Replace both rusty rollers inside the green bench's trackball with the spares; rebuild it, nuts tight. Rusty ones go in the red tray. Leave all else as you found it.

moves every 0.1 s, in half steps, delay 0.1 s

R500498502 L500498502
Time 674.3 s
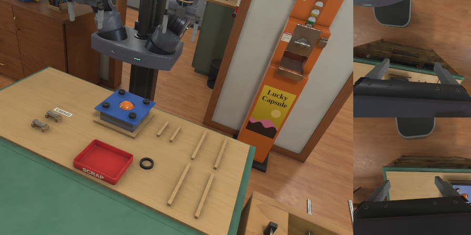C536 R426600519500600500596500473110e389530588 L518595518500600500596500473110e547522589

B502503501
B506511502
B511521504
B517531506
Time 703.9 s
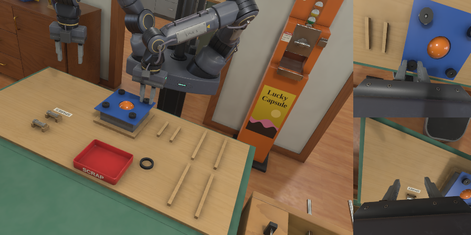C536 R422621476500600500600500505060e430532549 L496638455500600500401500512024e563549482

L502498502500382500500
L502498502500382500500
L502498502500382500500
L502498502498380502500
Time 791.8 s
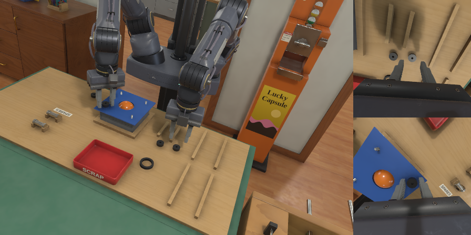C536 R462639441500600500410500457033e450543510 L526643415500600500598500480040e555552481

hold
R500498502500500500500
hold
hold
R500498502500450500500
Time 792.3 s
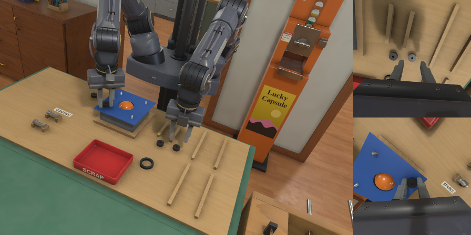C536 R462638441500600500408500461024e451543510 L526643415500600500598500480040e555552481

R502498502500402500500
R500498502500386500500e470516497
R500498502500382500500
R500498502500382500500
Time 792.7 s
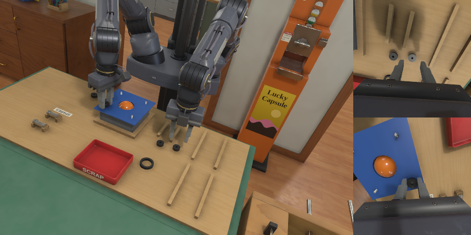C536 R462638441500600500454500411024e447545510 L526643415500600500598500480040e555552481

R500498502500382500500e472520499
R500498502498384500500
R500498502498386500500
R500498502500384500500
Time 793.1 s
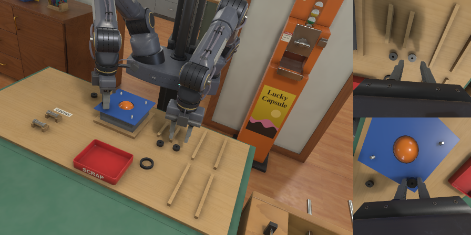C536 R462638441500600500540500408024e441548510 L526643415500600500598500480040e555552481

R500498502500384500500e474524495
R500498500498382500500
R500498500498384500500
R500498500498382500500
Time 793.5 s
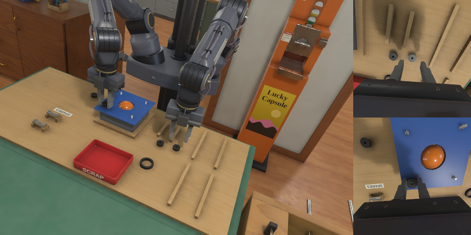C536 R462638441500600500596500472024e436552510 L526643415500600500598500480040e555552481

R502498502498382500500e476524495
R502498502500386500500
R502498502500386500500
R502498502500386500500
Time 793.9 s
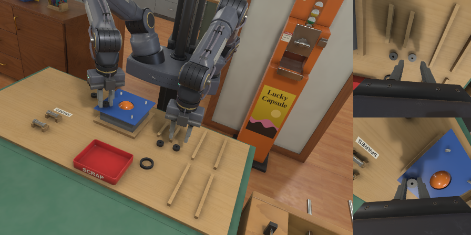C536 R462638441500600500582500557024e431556509 L526643415500600500598500480040e555552481

R502498502500382500500e480528495
R502498502500384500500
R502498502500386500500
R502498502500382500500
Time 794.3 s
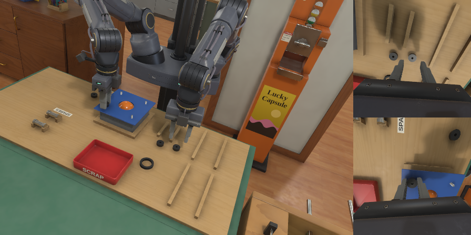C536 R462638441500600500509500600024e427561509 L526643415500600500598500480040e555552481

R502498502500384500500e484528495
R502498502500386500500
R502498502500382500500
R502498502500384500500e490524496
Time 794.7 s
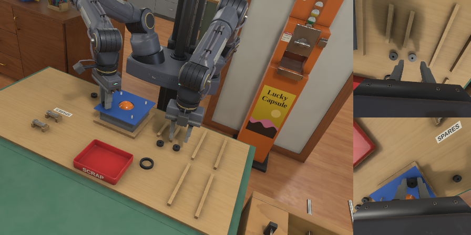C536 R462638441500600500428500570024e424565508 L526643415500600500598500480040e555552481

R502498502500384500500
R502498502500386500500
R502498502500394500510e490524496
R502498502500436500509
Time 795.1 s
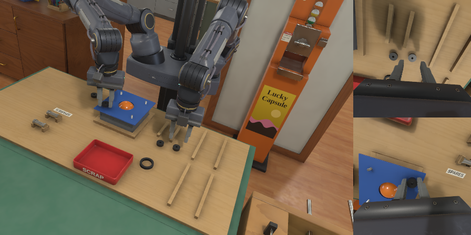C536 R462638441500600500401500490024e422569508 L526643415500600500598500480040e555552481

R500498502500476500500
hold
R502500502500508500500
R502500502500550500500
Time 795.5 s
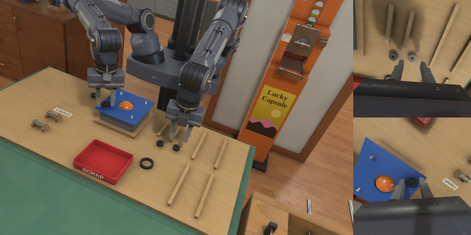C536 R462638441500600500404500471033e421572508 L526643415500600500598500480040e555552481

R502498502500592500500
R502498502500612500500e510484501
R500498502500616500500
R500498502500618500500
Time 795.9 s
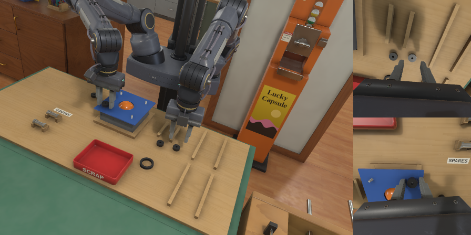C536 R462639441500600500408500538033e423568508 L526643415500600500598500480040e555552481

R502496502500614500500e512484501
R502498502500614500500
R502498502500614500500
R502498502500616500500e514482499
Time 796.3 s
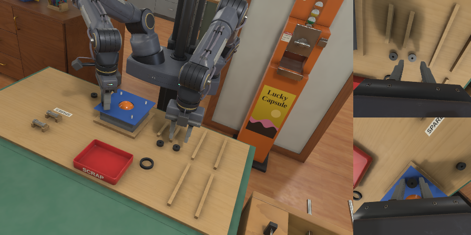C536 R462638441500600500471500596033e425564509 L526643415500600500598500480040e555552481

R500498502500616500500
R500498502500616500500
R502498502500616500500e516484499
R502498502500614500500
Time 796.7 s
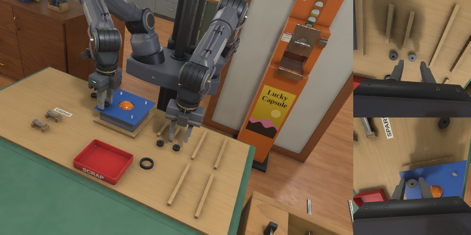C536 R462638441500600500555500583033e429559509 L526643415500600500598500480040e555552481

R502500502500616500500
R502498502500616500500
R500496502500614500500e516488499
R500498502500616500500
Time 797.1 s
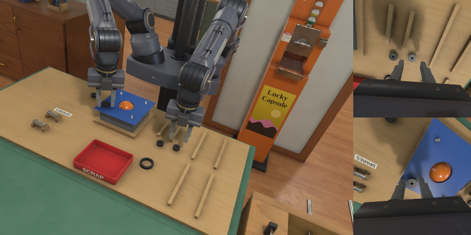C536 R462638441500600500600500510033e433554510 L526643415500600500598500480040e555552481

R502500502500614500500
R502498502500616500500
R502498502500614500500
R502498502500614500500e518490497
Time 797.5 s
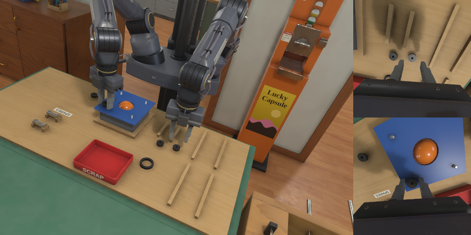C536 R462638441500600500571500430033e438550510 L526643415500600500598500480040e555552481

R500498502498616500500
R500498502498614500500
R502498502500616498500
R502498502500618498500
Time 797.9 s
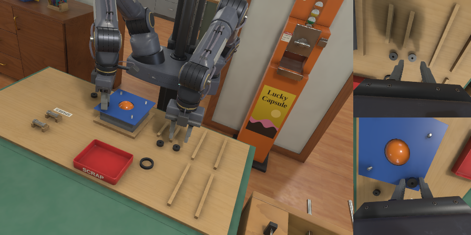C536 R462638441500600500491500400033e443547510 L526643415500600500598500480040e555552481

R500498502500616500500e524490497
R502498502500614500500
R502498502500606500467
R502498502500568500500
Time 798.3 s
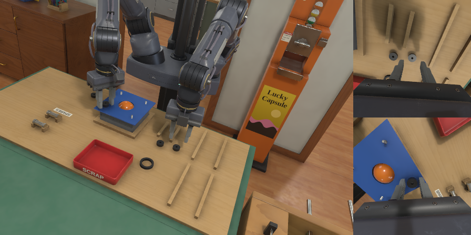C536 R462638441501600500418500443033e448544510 L526643415500600500598500480040e555552481

R500498502500524500500
hold
hold
hold
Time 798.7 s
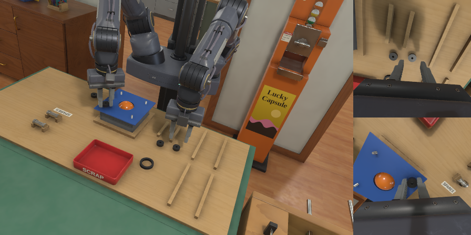C536 R462638441500600500408500461023e451543510 L526643415500600500598500480040e555552481

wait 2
R500498502500450500500
R500498502500402502500e472516497
R500498502500384500500
R500498502500384500500
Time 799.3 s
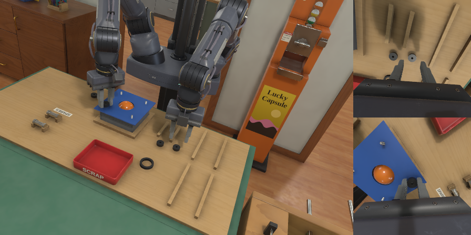C536 R462638441500600500428500430023e448544510 L526643415500600500598500480040e555552481

R502498502498384500500
R502498502500384500500
R502498502500386500500e472522497
R502498502500386500500
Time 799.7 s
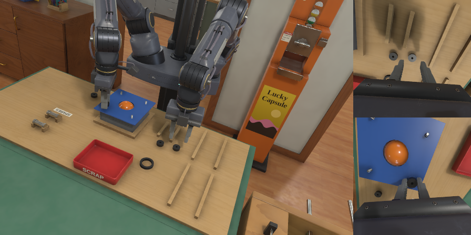C536 R462638441500600500509500400023e443547510 L526643415500600500598500480040e555552481

R502498502500382500500
R502498502500384500500
R502498502500384500500e474522497
R502498502500386500500
